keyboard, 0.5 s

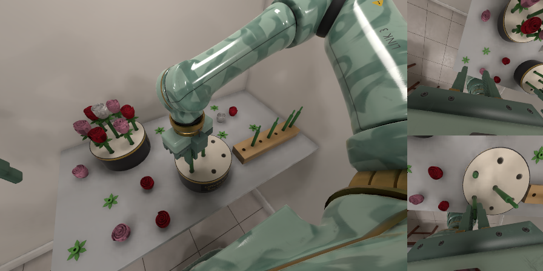R -34 348 224, -1 100 0, 70 1 71, 11. L -337 234 101, -4 100 5, 81 0 59, 34. Base. Camera 508, 0 76 65, 100 0 0

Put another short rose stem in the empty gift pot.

R> f26 w1 x3
